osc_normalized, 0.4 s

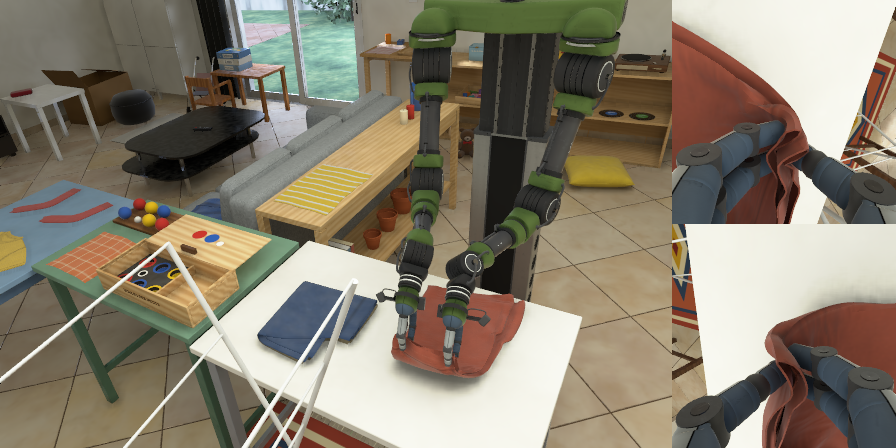R 741 -16 885, 40 8 -91, -90 -17 -41, 0, tips 0 -5 145, 12 10 148, -12 11 148. L 735 106 883, 47 8 -88, 87 15 47, 0, tips 0 7 145, 12 -8 147, -12 -7 148. Base. Camera 1599 426 1852, -69 -50 -52, -53 84 -9

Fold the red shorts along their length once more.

[-0.001, 0.001, -0.232, 0.000, 0.000, 0.000, 1.00, 0.000, 0.000, 0.000, 0.000, 0.000, 0.000, 0.000, 0.000, 0.000, 0.002, 0.001, -0.230, 0.000, 0.000, 0.000, 1.00, 0.000, 0.000, 0.000, 0.000, 0.000, 0.000, 0.000, 0.000, 0.000, 0.000, 0.000, 0.000]
